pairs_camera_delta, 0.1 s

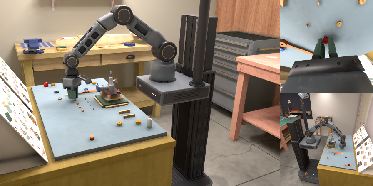R -345 15 1405, -2 94 34, -25 32 -91, 14. Base. Camera 550, 2 -94 -34

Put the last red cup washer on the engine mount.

position x=+2 y=-14 z=-5 rotation rx=+0.0 ry=+0.5 rz=+0.2 grip=-14 | base forward=+0 left=+0 turn_left=+0.0
